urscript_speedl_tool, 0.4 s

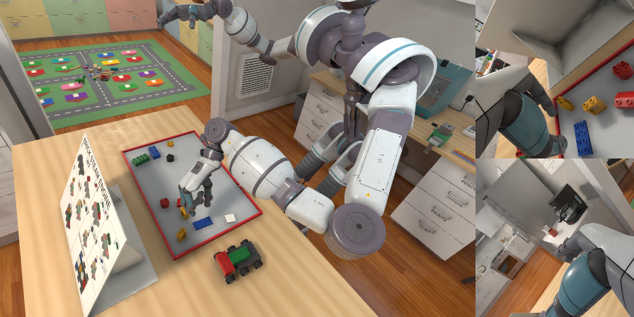R -219 327 1140, -26 25 -93, -95 9 29, 119, tips 21 -14 152, 30 130 154, 6 130 155. L -54 685 502, 20 95 -26, 71 4 70, 21, tips 21 -29 153, 22 -87 155, 8 -54 92. Base. Camera 783, 7 67 74, 99 -10 0

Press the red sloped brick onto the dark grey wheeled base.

speedl(in_tool([0.000, 0.000, 0.000, 0.00, 0.00, 0.00]), a=5) # right
rq_move(0) # right
set_thumb([0.000, 0.000, 0.000]) # right
set_index([0.000, 0.000, 0.000]) # right
set_middle([0.000, 0.000, 0.000]) # right
speedl(in_tool([0.052, 0.002, -0.016, -0.19, -0.02, -0.49]), a=5) # left
rq_move(210) # left
set_thumb([0.000, 0.000, 0.000]) # left
set_index([0.000, 0.000, 0.000]) # left
set_middle([0.000, 0.000, 0.000]) # left
set_base([0.000, 0.000, 0.000])
